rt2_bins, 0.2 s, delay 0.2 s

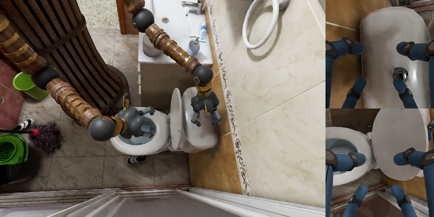R 642 -91 890, 14 59 -80, 98 -20 2, 75, tips 0 -48 178, 48 0 179, 0 47 179, -48 0 179. L 870 145 825, 46 -9 -88, -19 -98 0, 88, tips 0 54 179, 53 0 179, 0 -53 179, -53 0 179. Camera 802 -290 1666, -15 36 -92, 79 61 10

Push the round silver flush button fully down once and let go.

0 128 128 128 128 128 128 156 128 128 128 128 128 128 128 128 128 128 128 128 128 129 119 127 128 128 141 128 128 128 128 128 128 128 128 128 128 128 128
